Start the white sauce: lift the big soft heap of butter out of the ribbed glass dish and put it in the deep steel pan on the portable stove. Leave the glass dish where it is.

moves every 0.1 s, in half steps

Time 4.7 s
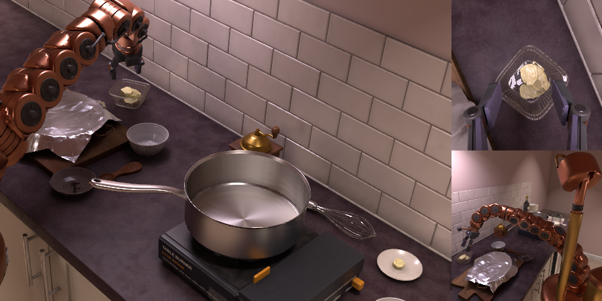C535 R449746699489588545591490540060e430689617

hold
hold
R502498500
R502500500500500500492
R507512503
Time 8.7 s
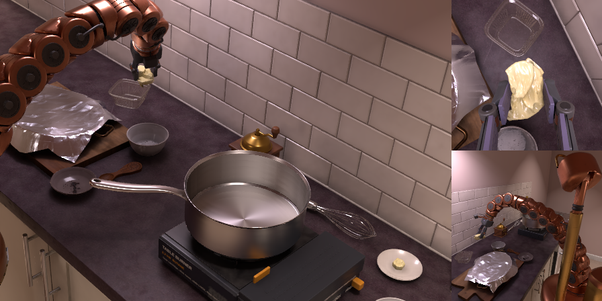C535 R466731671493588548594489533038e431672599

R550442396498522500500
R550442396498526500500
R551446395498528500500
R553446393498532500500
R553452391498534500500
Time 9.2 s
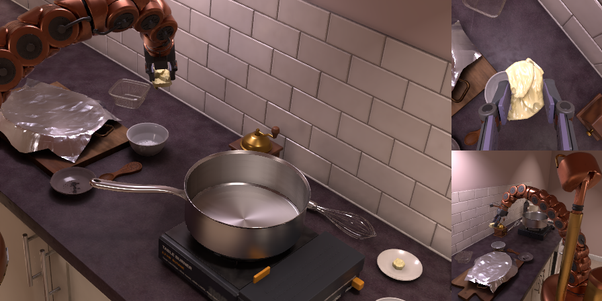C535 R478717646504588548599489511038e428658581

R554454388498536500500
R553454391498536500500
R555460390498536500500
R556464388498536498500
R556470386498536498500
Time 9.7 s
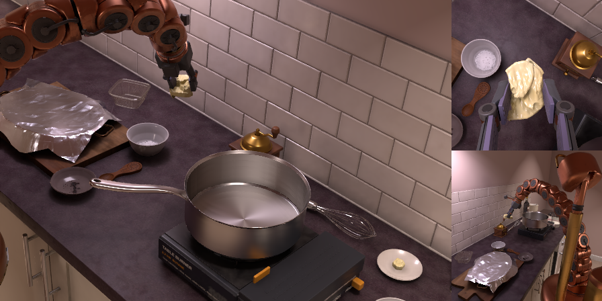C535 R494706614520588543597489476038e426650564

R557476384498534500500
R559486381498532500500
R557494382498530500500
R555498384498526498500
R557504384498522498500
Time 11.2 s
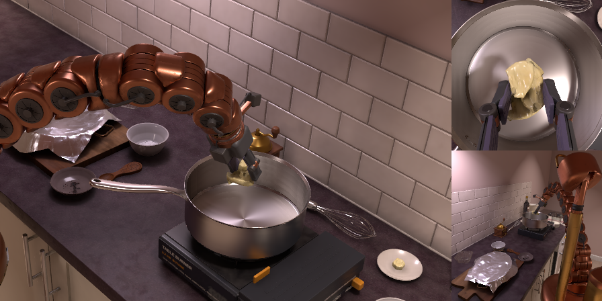C535 R527712543534588533582489444038e447659523

hold
hold
R502518500
R506538501
R508562500
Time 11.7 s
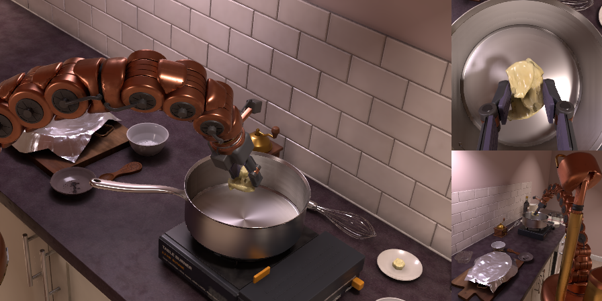C535 R528717543534588533582489444038e447660523

R508578498
R508576498500500500500
R504566499
R502548500
R500536498
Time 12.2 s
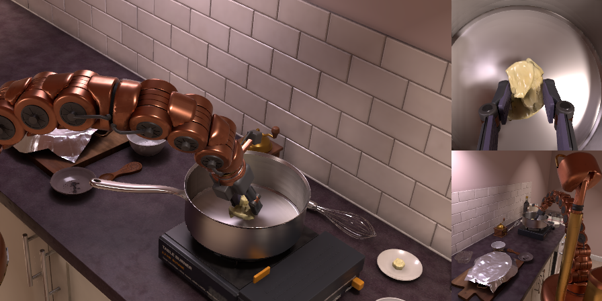C535 R530735543534588533582490444038e450666523

R500526498
R500520500500500500527
R498510500
hold
hold
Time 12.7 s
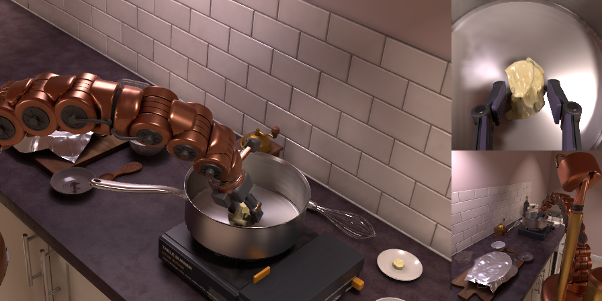C535 R530738543534588533582490444053e451667523

hold
hold
hold
hold
R500484500
R498466500500500500503
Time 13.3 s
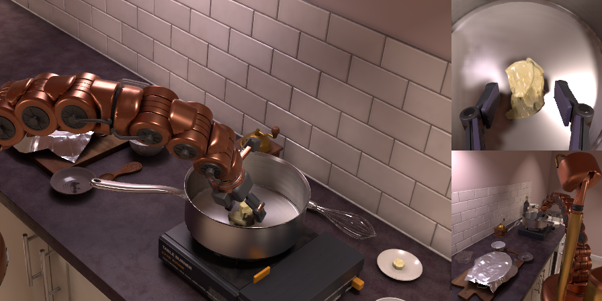C535 R530738543534588533582490444065e451667523

R496440499
R494422499500500500515
R489410498
R487406499500500500514
R485414499
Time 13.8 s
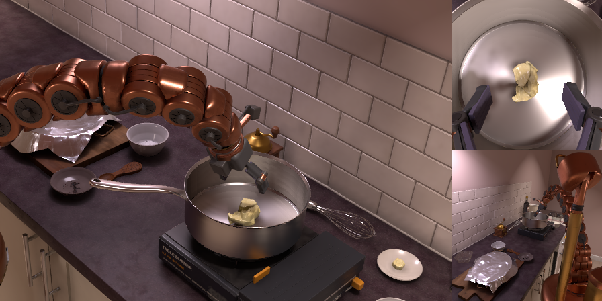C535 R527717542534588533582489444085e447660523

R488422501
R490446500
R492464500
R498484498
R500494500
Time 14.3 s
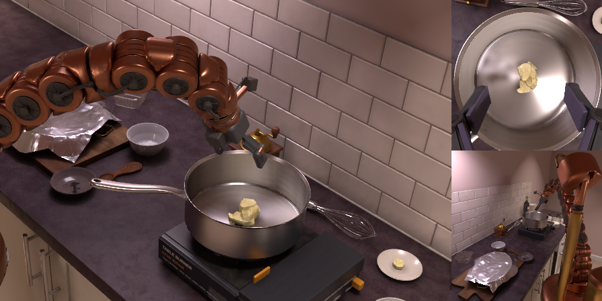C535 R525704542534588533582489444085e445656523

hold
hold
hold
hold
hold
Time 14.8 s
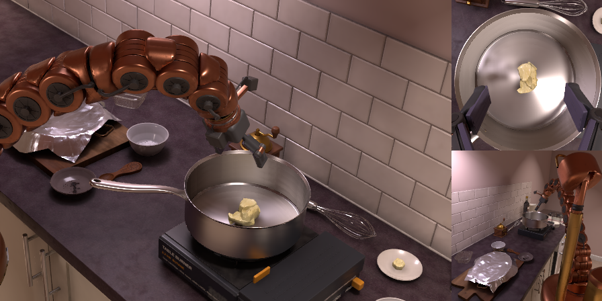C535 R525703543534588533582489444085e446656523

hold
hold
hold
hold
hold
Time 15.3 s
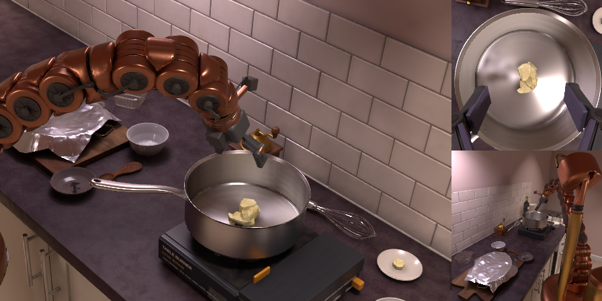C535 R525703542534588533582489444085e446656523

done
